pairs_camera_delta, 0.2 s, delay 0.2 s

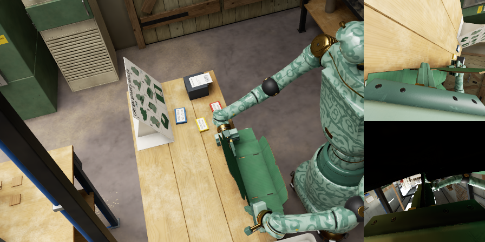R 237 159 1722, 23 84 -49, 96 -29 -5, 6. L 271 362 1526, -34 -6 94, -23 -96 -14, 0. Base. Camera 2316, -15 -61 -78

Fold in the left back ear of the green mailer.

R: position x=+0 y=+2 z=+2 rotation rx=+0.2 ry=-0.4 rz=+0.4 grip=-6 | L: position x=+27 y=-2 z=+38 rotation rx=+1.5 ry=-0.7 rz=+0.6 grip=+1 | base forward=+0 left=+0 turn_left=+0.0
